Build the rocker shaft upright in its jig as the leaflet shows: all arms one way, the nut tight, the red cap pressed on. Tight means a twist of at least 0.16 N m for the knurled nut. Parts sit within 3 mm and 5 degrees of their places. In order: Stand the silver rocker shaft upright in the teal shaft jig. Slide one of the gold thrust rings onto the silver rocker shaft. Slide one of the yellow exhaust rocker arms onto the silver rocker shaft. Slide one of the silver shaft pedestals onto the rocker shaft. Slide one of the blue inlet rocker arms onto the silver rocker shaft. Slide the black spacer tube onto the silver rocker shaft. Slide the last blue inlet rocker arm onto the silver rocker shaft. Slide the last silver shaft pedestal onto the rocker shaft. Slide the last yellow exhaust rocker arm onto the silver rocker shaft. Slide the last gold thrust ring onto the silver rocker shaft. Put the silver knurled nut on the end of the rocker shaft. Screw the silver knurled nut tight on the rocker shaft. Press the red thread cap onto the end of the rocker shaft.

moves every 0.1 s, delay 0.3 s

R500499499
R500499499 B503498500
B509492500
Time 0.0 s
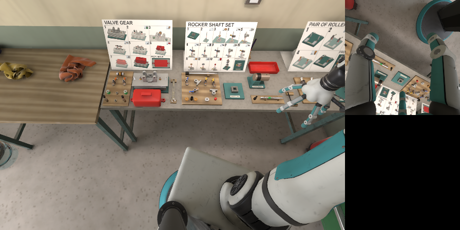C564 R634654337500600500407500536158t500410647i585472647m553573647r447573647l415472647e578535274

B518485500
B527478500
B535472500
B541467500
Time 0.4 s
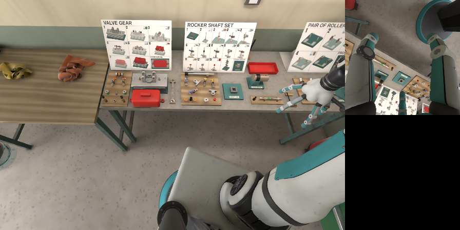C564 R635653337500600500407500536158t500410647i585472647m553573647r447573647l415472647e578535274

B545464500
B547462500
B547461500
B546462500
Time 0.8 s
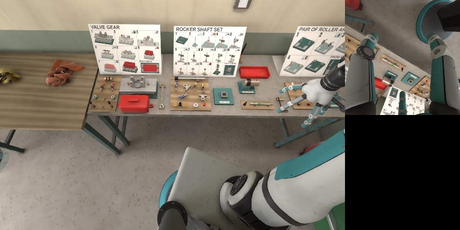C564 R635653337500600500407500536158t500410647i585472647m553573647r447573647l415472647e575535272

B544465500
B539469500
B532474500
B525480500
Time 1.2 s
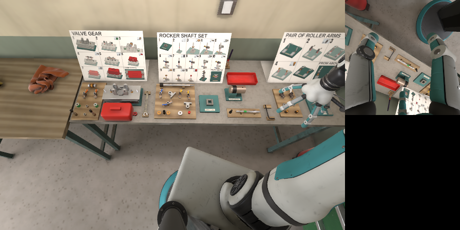C564 R634654337500600500407500536158t500410647i585472647m553573647r447573647l415472647e575535272

B517486500
hold
hold
hold
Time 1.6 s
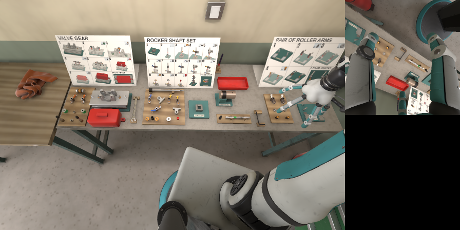C564 R634654337500600500407500536158t500410647i585472647m553573647r447573647l415472647e575535272

hold
hold
hold
hold
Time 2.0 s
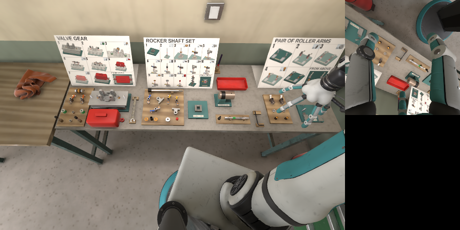C564 R634653337500600500407500536158t500410647i585472647m553573647r447573647l415472647e578534274

hold
R485499500500502500500
R469499501500504500500
R454499502500505500500
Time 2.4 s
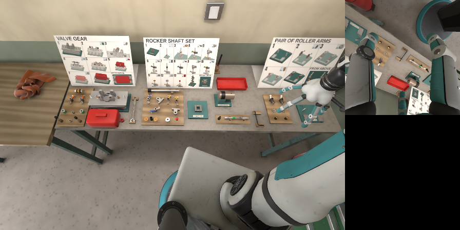C564 R634654337500600500407500536158t500410647i585472647m553573647r447573647l415472647e578535274

R445499502500506500500
R441499503500507500500
R440499503500508501500
R440499502500507501500
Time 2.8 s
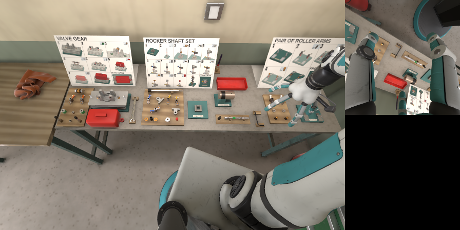C564 R616654338501600500410501543158t500410647i585472647m553573647r447573647l415472647e569531270

R441500502500507501500
R441500503501507501500
R440499503501507501500
R440499502500507501500
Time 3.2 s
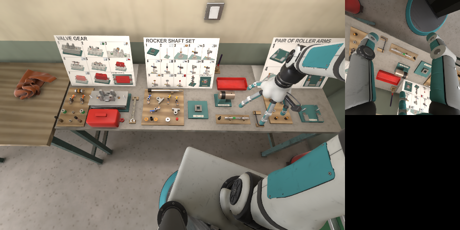C564 R589653340501600500415501553158t500410647i585472647m553573647r447573647l415472647e560529265

R441499503500508501500
R441499503500508501500
R441499503500507502500
R441499503500507502500
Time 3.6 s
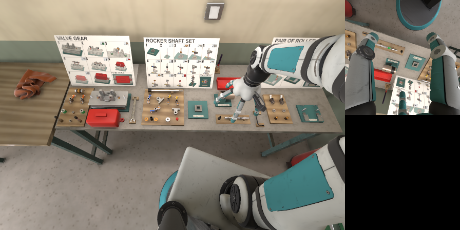C564 R562653342501600500422501563158t500410647i585472647m553573647r447573647l415472647e555528262

R441499503500507501500
R441499503500507501500
R441499503500507501500
R441499504500507502500
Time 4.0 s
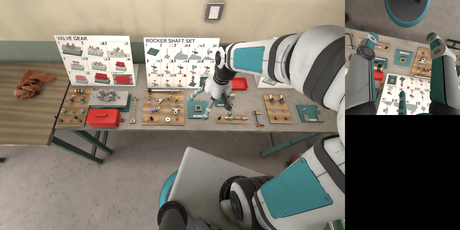C564 R536653343501600500430501571158t500410647i585472647m553573647r447573647l415472647e550528264

R444499504500507502500
R454499502500506501500
R466499501500504501500
R482499501
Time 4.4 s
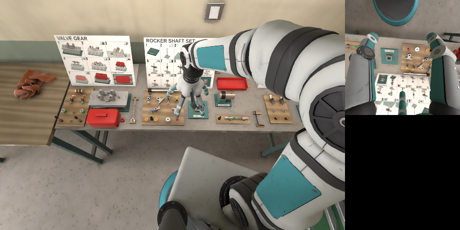C564 R510653345501600500438500579158t500410647i585472647m553573647r447573647l415472647e544530270

hold
hold
hold
hold
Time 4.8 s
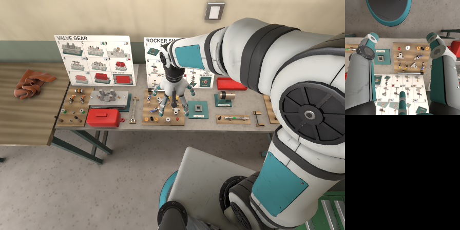C564 R501653345500600500441500581158t500410647i585472647m553573647r447573647l415472647e540531272

hold
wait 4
R505503505497508502500t500503500i497501500m498497500r502497500l503501500
R509508512493517505500t500507500i493502500m496494500r504494500l507502500
R513514520490525508500t500510500i491503500m494492500r506492500l509503500
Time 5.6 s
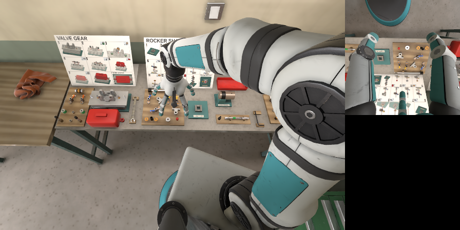C564 R501653345500600500441500581158t500410647i585472647m553573647r447573647l415472647e540532272

R515517525488531510500t500511500i490503500m494492500r506492500l510503500
R517519526486534511500t500509500i490503500m494492500r506492500l510503500
R518519526486535511500t500506500i490503500m494491500r506491500l510503500
R518520526486535511500t500505500i490504500m494491500r506491500l510504500
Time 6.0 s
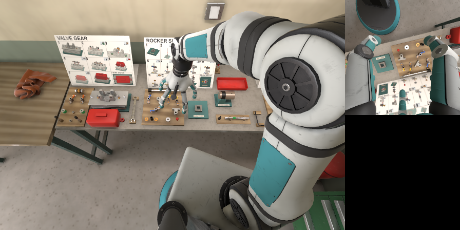C564 R505659353487598488473508596143t500420647i576475647m547564647r453564647l424475647e541536284

R517520526487535512500t500505500i490504500m493491500r506491500l510504500
R517520526487535512500t500506500i490504500m493491500r507491500l510504500
R517519525486536511500t500507500i489503500m493491500r507491500l511503500
R517520525486536511500t500508500i489503500m493491500r507491500l511503500
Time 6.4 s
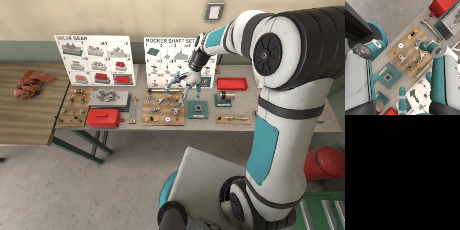C564 R512668365461590481523530593122t500428647i564479647m540554647r460554647l436479647e547545300

R516520525487535511500t500509500i489503500m493491500r507491500l511503500
R515522525488532510500t500509500i489504500m493491500r507491500l511504500
R512524523489529509500t500509500i489504500m493490500r507490500l511504500
R509525520492523507500t500509500i489504500m493490500r507490500l511504500
